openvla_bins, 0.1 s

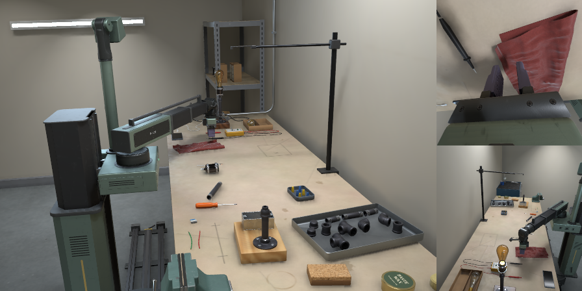R -42 -68 2398, 2 96 29, 14 29 -95, 28. Base. Camera 705, -3 -95 -30

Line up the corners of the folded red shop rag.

132 127 132 129 119 124 75 128 128 128
